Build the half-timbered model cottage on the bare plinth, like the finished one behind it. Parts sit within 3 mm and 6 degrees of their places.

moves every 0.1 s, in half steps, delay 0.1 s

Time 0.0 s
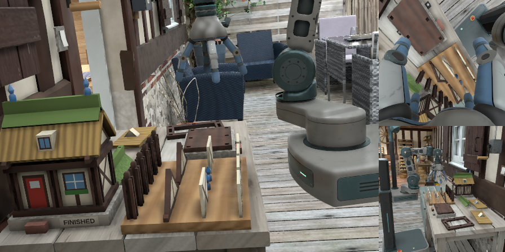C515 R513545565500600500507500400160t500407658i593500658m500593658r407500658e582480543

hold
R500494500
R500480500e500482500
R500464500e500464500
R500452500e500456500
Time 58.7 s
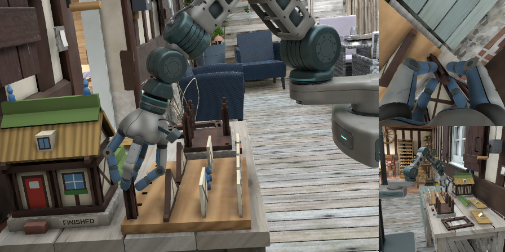C515 R458586476459590489409460514029t500476658i524500658m500525657r475500657e535481508

Rt500503498i495500497m500495498r504500498
Rt500507495i488500492m500487492r511500493
Rt500513491i480500486m500479486r518500488
Rm500479487r519500488
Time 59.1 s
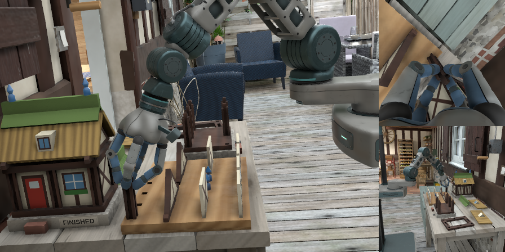C515 R458586476459590489409461514019t500482657i518500658m500520658r482500657e535481508

R500496500t500508496i488500493m500487493r511500494
R499484498
R499472498i488500494
R500464500
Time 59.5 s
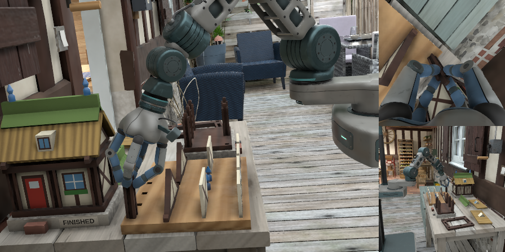C515 R458584476459591489409461514018t500482656i518500656m500519656r482500656e536480509

R500466500t500509496i486500493m500486493r512500494
R501480502t500508496i488500494m500488494r511500494
hold
hold
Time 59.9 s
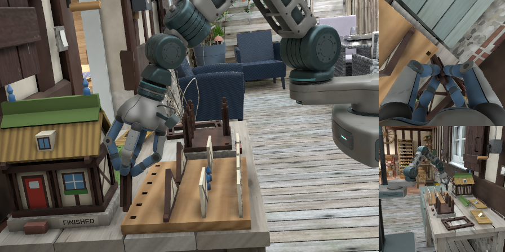C515 R458578476459590489409460514017t500482656i517500656m500518656r483500656e538478510

R500500500
R501498502
R509494514502500499500
R519486529
R534476553
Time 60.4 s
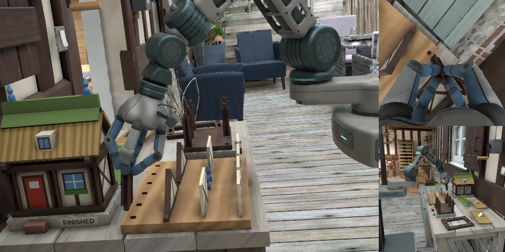C515 R459578477459591489409461514017t500482656i517500656m500518656r483500656e539477511

R545468572500500497500
R552466584502500496500t500509496i487499493m500487493r512499494
R555466587502498496500t500510495i485499492m500485492r514499493
R556468586502498496500t500512494i483499491m500483491r516499492
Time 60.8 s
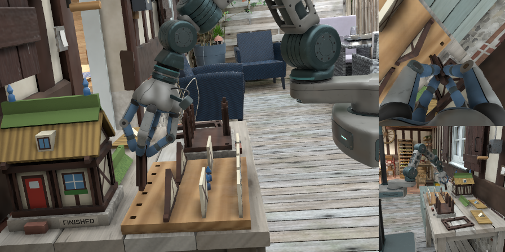C515 R469571494460591490409462513017t500482656i517500656m500518656r483500656e552469525

R555470587502500496500i482499490m500482490r517499490
R555472587500500494500i482499490r517499490
R556472586500500494500i482499490r517499490
R556472589502500496500e568490556
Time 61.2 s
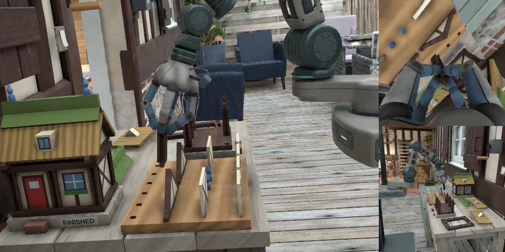C515 R481564512463592490408464513016t500483656i517500656m500518656r483500655e566465537

R556474589502498496500
R556478589502498496500i482499490r517499491
R556482589502500496500i484499492m500484492r514499493
R558484587503500495500i482499490m500482490r517499491
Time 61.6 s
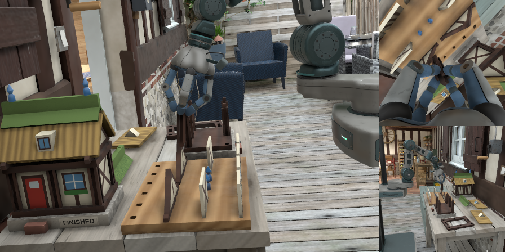C515 R492559529464593491407466511016t500483656i517500656m500518656r483500655e577464545

R557486590i482499490r517499490
R556490589500500494500t500512493i482499490r517499490
R556492589500500494500t500510495i485499493m500485493r514499493
R556498589502498496500t500508496i489499494m500489494r510499495
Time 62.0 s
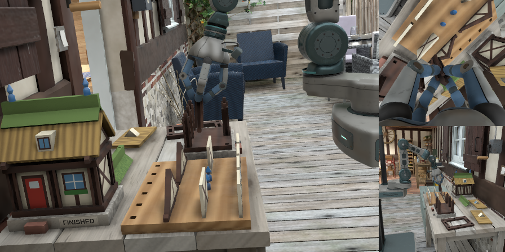C515 R505556551468594492406469511016t500483656i517500656m500518656r483500655e593464552

R556506589502498496500i489498494r510498495
R554520586502500496500t500509496i487498494m500487493r512498494
R549536577502500496500t500510495i485498493m500485492r514498493
R537554560t500512494i483498491m500483491r516498491
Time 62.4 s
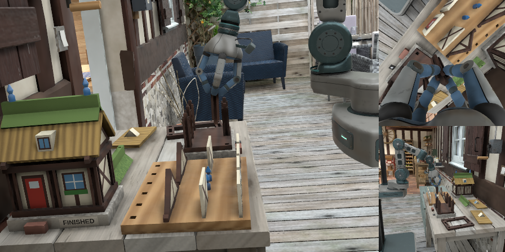C515 R516558567470595492405471510017t500483656i517500656m500518656r483500656e597464554

R526566541500500497500i482498490m500482490r517498490
R514560522i482498490r517498490
R505546509i482498490r517498491
R501524502i482498490r517498491
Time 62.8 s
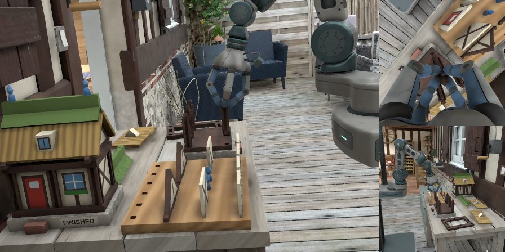C515 R522572577471596492404472510016t500483656i517500656m500518655r483500655e591464560

Ri482498490r517498491
Rt500508496i489498495m500489495r510498495
Ri489498495r510498495
Ri489498495r510498495
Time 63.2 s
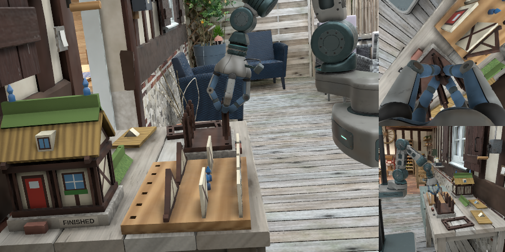C515 R522574577471596493404472510016t500483656i517500656m500518655r483500656e591464561

R499510498i488498494m500488494r511498495
R497520500503500500500i488498494r511498495
R498524501i488498494r511498495
R500522500i488498494r511498495
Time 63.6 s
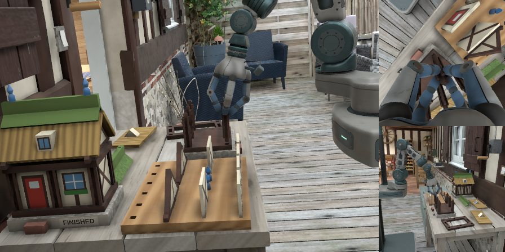C515 R522576577471596494404472509017t500482656i517500656m500518656r482500656e588465561

R500520500i488498494r511498494
R500518500i488498494r511498494
R500510500i488498494r511498494
Ri488498494r511498495
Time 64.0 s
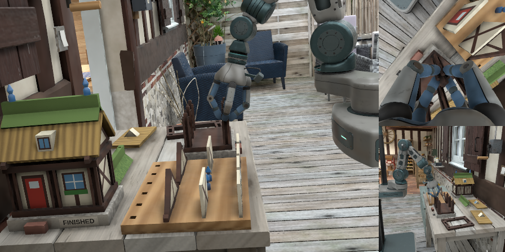C515 R522581577471596494404472509017t500483656i517500656m500518656r483500656e585465563

Rt500509495i487498493m500487493r512498494
Rt500509496i488498494m500488494r511498495
Rt500506497i491498496m500491496r508498496
Rt500502499i497499499m500497499r503499499
Rt500499500i501500500m500501500r499500500
Rt500497500i503500500m500503500r497500500
Rt500495500i505500500m500505500r495500500
Rt500496500
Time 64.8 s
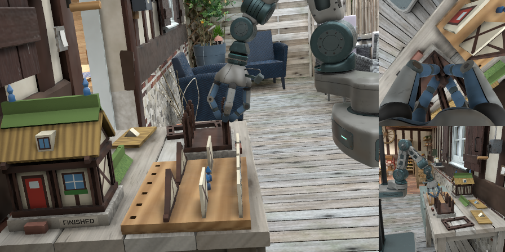C515 R522580577471596494404472509020t500481656i519500657m500520656r481500656e585465563

Rt500497500i504500500
Rt500497501i504500501m500502501r497500501
R500498500m500502501r497500501
R500482500t500498501i503500501m500502501
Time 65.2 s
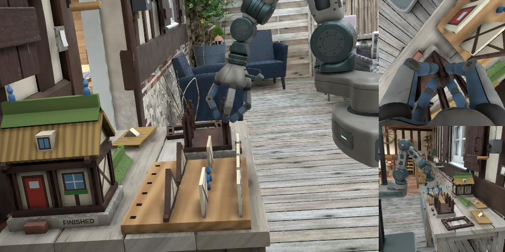C515 R522581577471596494404472509029t500476657i524500657m500524657r476500656e585465563

R500464500t500498501r498500501
R500450494500498500500
R500446484500496497500t500497500i503500500m500503500r497500500
R497460456502490496500e532498479
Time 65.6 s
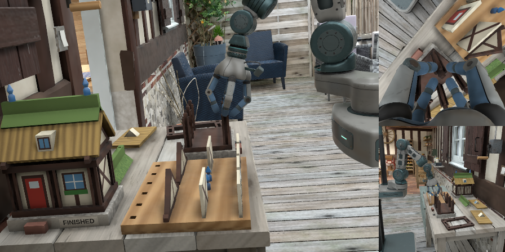C515 R522572576471596494404472508033t500474658i526500658m500525657r474500657e592464559

R495478426506486495500e520498480
R494496406508482494500e507498486
R493506396506480492500e492500494
R494512393506478492500e481502495
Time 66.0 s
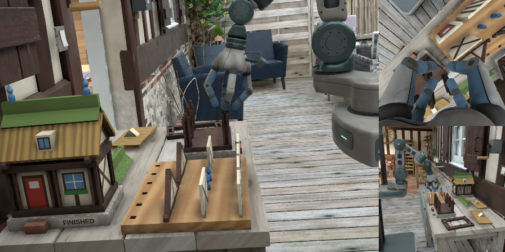C515 R521569560476597495403476496037t500472657i528500658m500528657r472500657e595464556

R494510393505478493500
R492510391505478493500
R492510391506478492500
R494510393506478492500
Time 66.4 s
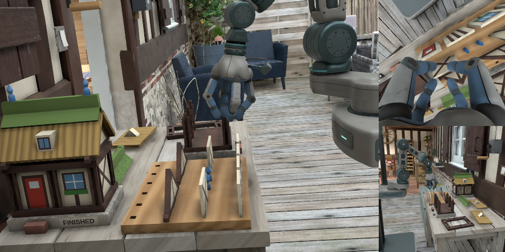C515 R520571537482598496404482480038t500472657i529500658m500528657r472500657e587464551

R494510393504478492500
R494510393504478492500
R495512392504478492500
R495510392504478492500
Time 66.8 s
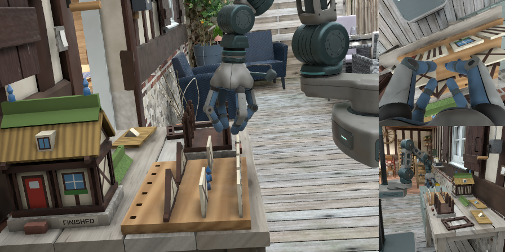C515 R519573514489599498408489464038t500472657i529500658m500528657r472500657e575465541

R494510393504478492500
R492510394502478493500
R492512394502478493500
R495518397502478493500
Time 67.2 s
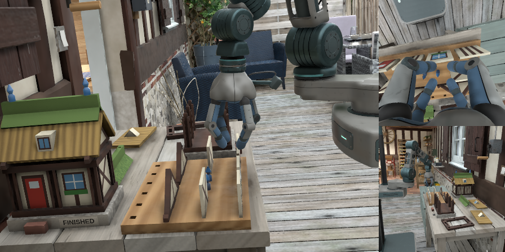C515 R518575494494600499413495451038t500472657i529500658m500528657r472500657e567466530

R495526407502480493500
R496530436500486494500
R497530469
R499518490
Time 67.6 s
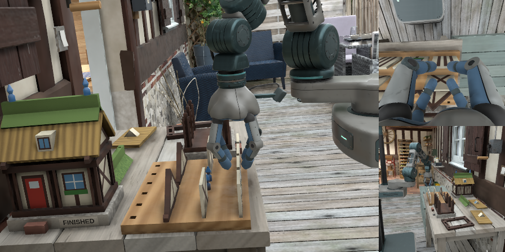C515 R517581474500600501421501439038t500472657i529500658m500528657r472500657e556471513

hold
hold
hold
hold
